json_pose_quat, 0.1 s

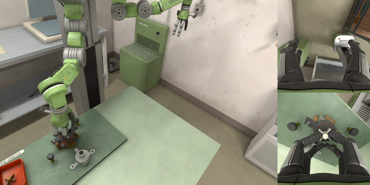R 309 -533 91, -1 -1 -100, -39 92 0, 12, tips 19 -10 144, 18 18 147, -18 9 144, -18 -5 144. L 418 473 287, 0 0 -100, 0 -100 0, 126, tips 18 74 147, 18 -74 147, -18 -74 147, -18 74 147. Base. Camera 775 -781 745, -35 67 -65, 85 52 8
{"right": {"position": [0.309, -0.533, 0.091], "rotation": [0.003, 0.198, -0.980, 0.002], "gripper": 0.012, "thumb": [0.019, -0.010, 0.144], "index": [0.018, 0.018, 0.147], "middle": [-0.018, 0.009, 0.144], "ring": [-0.018, -0.005, 0.144]}, "left": {"position": [0.418, 0.473, 0.287], "rotation": [0.000, 1.000, 0.000, -0.001], "gripper": 0.126, "thumb": [0.018, 0.074, 0.147], "index": [0.018, -0.074, 0.147], "middle": [-0.018, -0.074, 0.147], "ring": [-0.018, 0.074, 0.147]}, "base": [0.000, 0.000, 0.000]}

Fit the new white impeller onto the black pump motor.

{"right": {"position": [0.308, -0.531, 0.090], "rotation": [0.002, 0.198, -0.980, 0.001], "gripper": 0.019, "thumb": [0.019, -0.016, 0.145], "index": [0.018, 0.022, 0.146], "middle": [-0.018, 0.016, 0.145], "ring": [-0.018, -0.015, 0.145]}, "left": {"rotation": [0.001, 1.000, 0.000, -0.001]}}
